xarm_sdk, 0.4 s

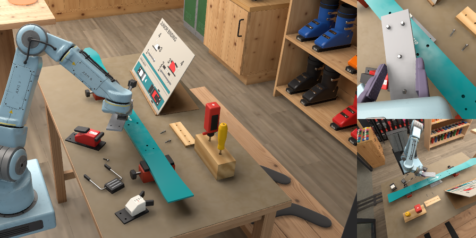R 508 67 143, 37 60 -70, 86 -52 1, 55. Base. Camera 36 -1313 1069, 37 75 -55, 91 -41 5
arm.set_servo_cartesian([508.2, 67.4, 142.8, 179.3, -45.2, 59.4])
arm.set_gripper_position(647)
base.move(0.0, 0.0, 0.0)

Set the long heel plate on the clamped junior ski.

arm.set_servo_cartesian([531.7, 19.4, 142.2, 179.2, -45.1, 84.9])
arm.set_gripper_position(540)
base.move(0.0, 0.1, 0.0)
